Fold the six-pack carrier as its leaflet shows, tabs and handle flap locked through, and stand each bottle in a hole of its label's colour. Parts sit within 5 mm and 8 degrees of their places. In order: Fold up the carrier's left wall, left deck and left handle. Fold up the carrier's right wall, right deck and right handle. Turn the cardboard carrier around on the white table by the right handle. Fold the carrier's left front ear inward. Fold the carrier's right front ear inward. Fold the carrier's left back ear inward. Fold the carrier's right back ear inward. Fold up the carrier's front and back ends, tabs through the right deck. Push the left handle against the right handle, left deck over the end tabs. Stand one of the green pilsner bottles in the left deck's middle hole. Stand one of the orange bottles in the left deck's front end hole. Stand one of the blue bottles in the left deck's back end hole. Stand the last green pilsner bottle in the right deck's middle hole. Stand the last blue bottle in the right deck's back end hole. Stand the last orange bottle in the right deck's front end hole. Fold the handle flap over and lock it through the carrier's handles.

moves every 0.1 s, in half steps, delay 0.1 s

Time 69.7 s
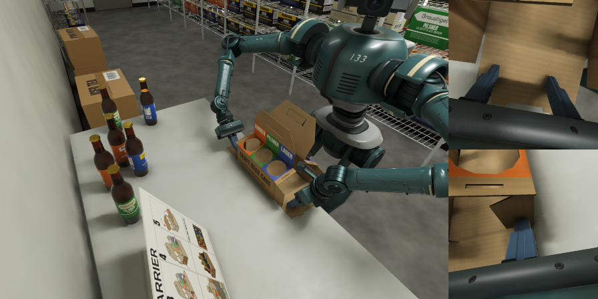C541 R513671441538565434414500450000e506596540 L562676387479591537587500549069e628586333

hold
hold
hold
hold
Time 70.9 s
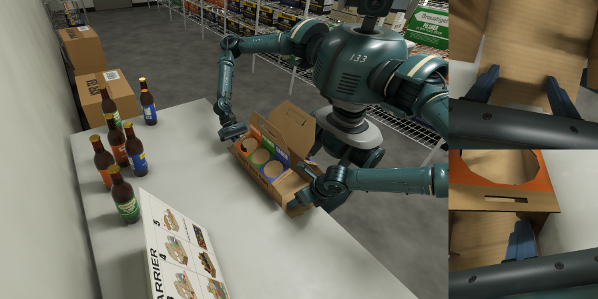C541 R515671438538564434414500450000e505596538 L562676387479591537587500549069e628586333

hold
hold
R487502540 L519488494503500503494
R477502584500500500510 L537466489507500506481
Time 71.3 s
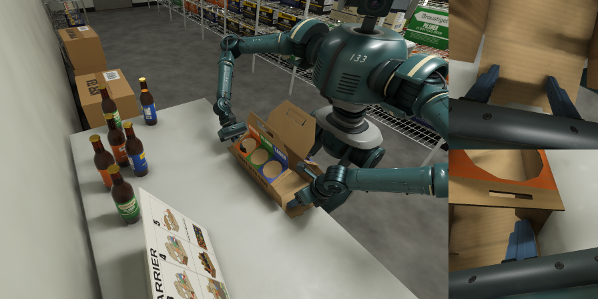C541 R515671438538564434414500450000e505597538 L562676387479591537587500549069e628586333

R476498591503500501508e529480564 L547468498513500510500
R479498578506500504518 L552484510515500511483
R492500543512500508500 L554498514517500510500
R509502516519500509521 L554498514517502510484
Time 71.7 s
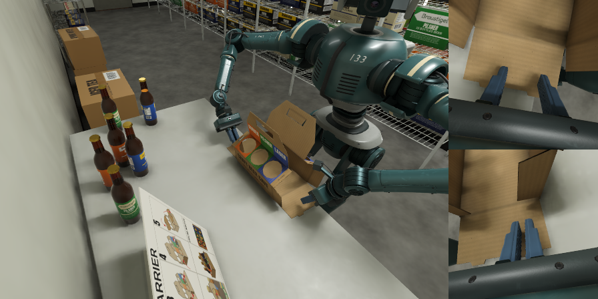C541 R510671456537566435414499450012e511593551 L571670387474586545587500549041e644586334

R517500499522498510500 L554498514517502510500
R517500495520498511520 L554498514517500510484
R518500497521500513500 L554498514517500510500
R518498497521500513520e487478479 L554496514517500510483
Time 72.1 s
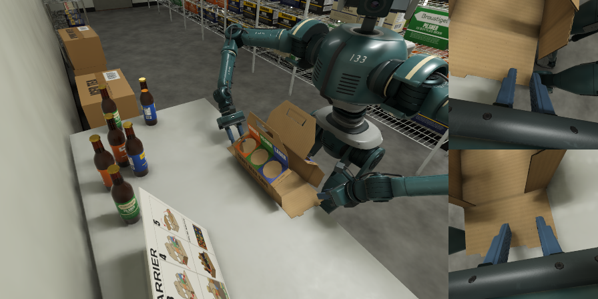C541 R513671458532578446414500449042e509588549 L583670390468577556587500549017e660587338

R516498497520500511500e489488479 L554496514519500509500
R516502497520500511513e489494479 L549498514517500510500
R513512499517500510500e489500479 L532500508509502507500
R510520498511500506500e489502479
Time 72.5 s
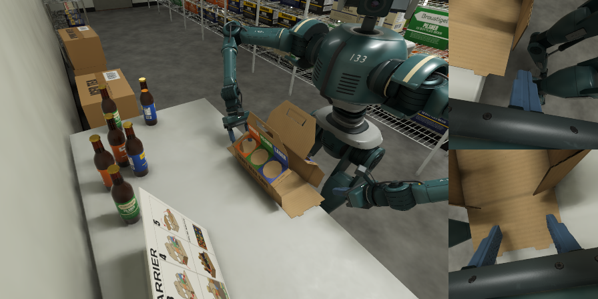C541 R517671457524588459414500449070e506585544 L595669393462565566587500550000e673586343

R504526498506500504500
R500528500503500501500
R500518500
hold
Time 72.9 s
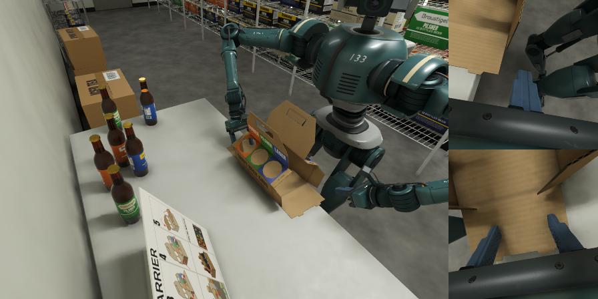C541 R518675457521591463414500449070e505586540 L596669393462564567587500549000e673585344

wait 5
L498500501
hold
hold
hold
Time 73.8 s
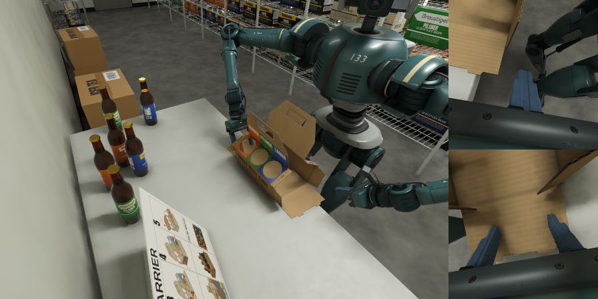C541 R518675457521591463414499449070e505586540 L596669394462564567587501549000e673585344

L478508529
L458516555
L453512548502498499500
L455502528e451518482
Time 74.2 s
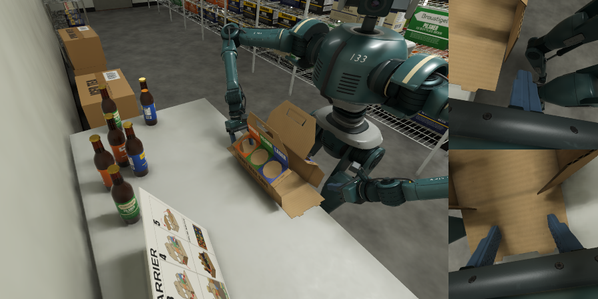C541 R518675457521591463414500449070e505586540 L590671401462564567587500549000e666587340

L457498505500500500500
L455500491
L453500492
L452500501
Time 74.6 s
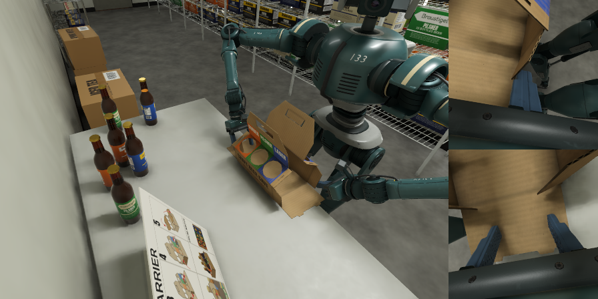C541 R518675457521591463414499449070e505586540 L581671402462564567587500549000e656591336

L456498514
L461500525
L466500532
L472500531
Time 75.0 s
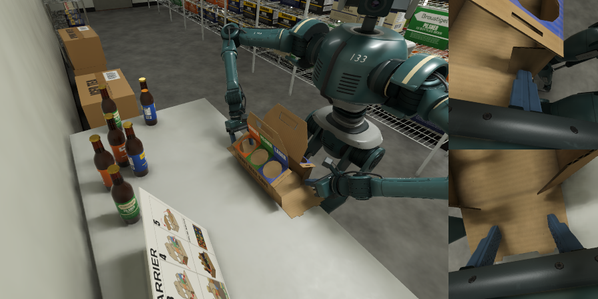C541 R518675457521591463414499449070e505586540 L572671406462564567587500549000e645592334

L483498520
L493500509
hold
hold
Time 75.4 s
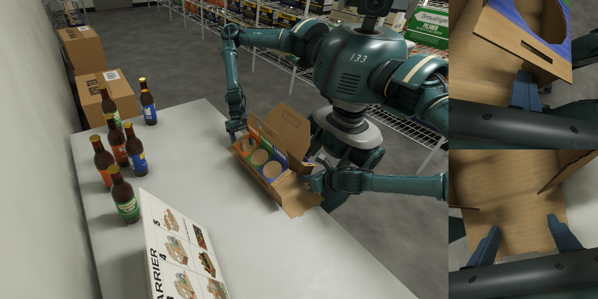C541 R518675457521591463414499449070e505586540 L569670409462564567587500549000e638593334

hold
hold
hold
L501502491
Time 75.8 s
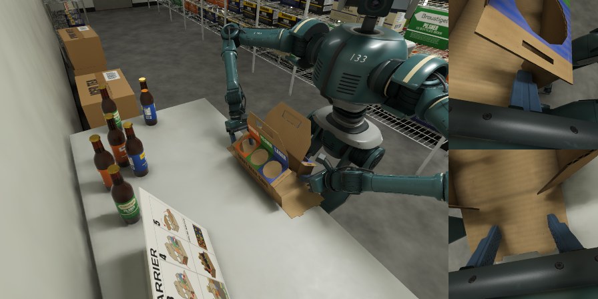C541 R518675457521591463414499449070e505586540 L569670409462564567587500549000e638593334

L509502455
L520502415
L518500399
L503498405
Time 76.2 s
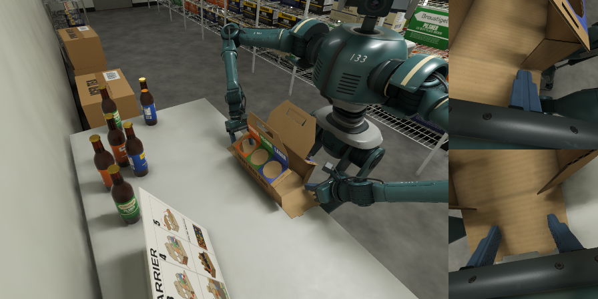C541 R518675457521591463414499449070e505586540 L572671397462564567587500549000e648593335

L461498423
L421500438e441506488
L406500447e419510489
L406500449
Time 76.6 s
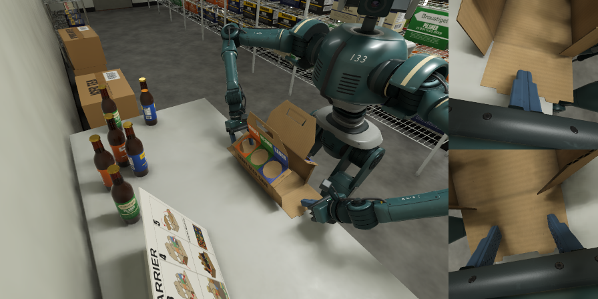C541 R518675457521591463414500449070e505586540 L561671381463564567587500549000e646593334

L406500453
L412500466
L437500501
L472502536
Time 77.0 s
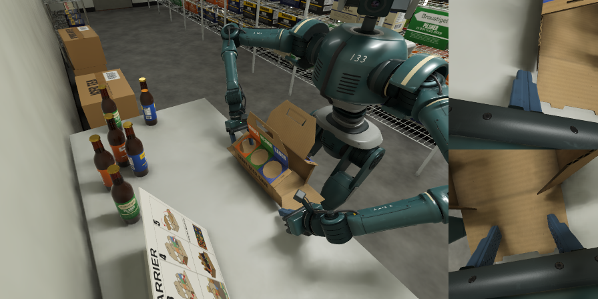C541 R518675456521591463414500449070e505586540 L542671372463564567587500549000e629597334

L505502543
L526502537
L531502532e524488496
L525502539e512488497
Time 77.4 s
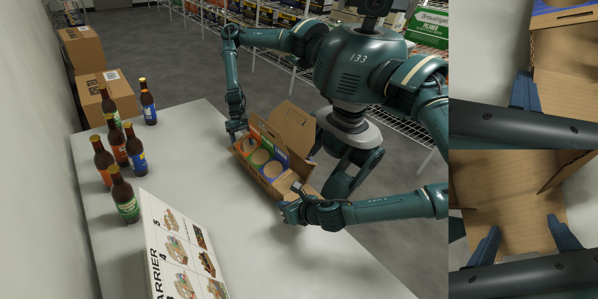C541 R518675456521591463414499449070e505586540 L544671381462564567587500549000e628597334

L511500545
L499500548
L488502549
L486502543
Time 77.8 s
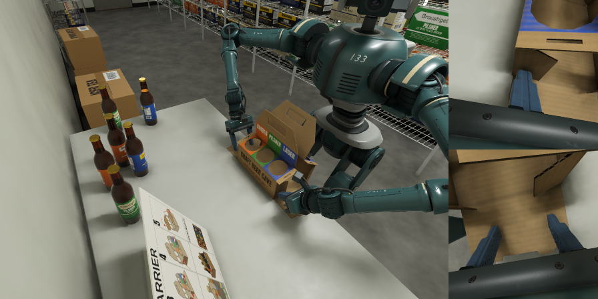C541 R518675456521591463414499449070e505586540 L546671391462564567587500549000e628595334

L488500529
hold
hold
hold
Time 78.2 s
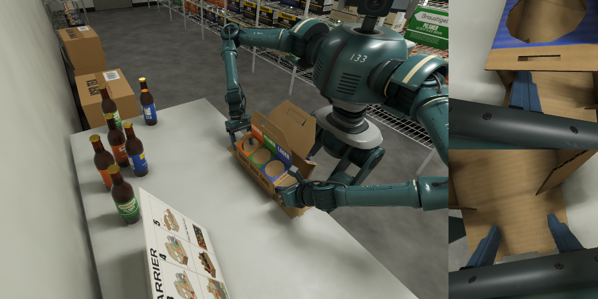C541 R518675456521591463414499449070e505586540 L544671396462564567587500549000e624595334

hold
hold
hold
hold
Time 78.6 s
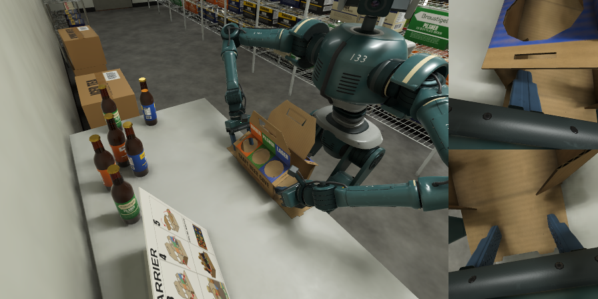C541 R518675456521591463414499449070e505586540 L544671395462564567587500549000e624595334

hold
hold
hold
hold
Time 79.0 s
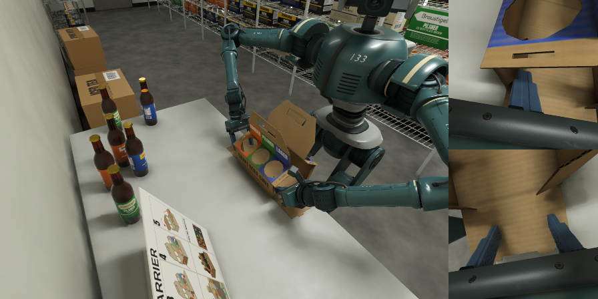C541 R518675456521591463414499449070e505586540 L544671395462564567587500549000e624595334

hold
R500486515504514494497 L533502466
R499466529509528490492 L566502435500498500500
R507466527512542486500 L574500429501492493500
R514486522514552481495e517506530 L565500442502486484510
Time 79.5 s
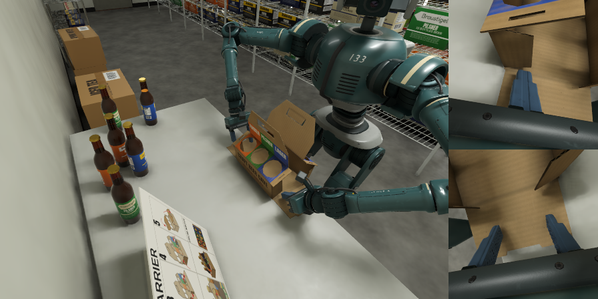C541 R518672460521591464409504459062e507584545 L551671388462564566587500550000e634595334

R515498520516556480500 L547500473503472471509
R518498521517558480495 L538498501506458458511e519464498
R519496520516558480500 L532496515506452454500e508468499
R518496521516558480494 L530496515506452452506e513482501
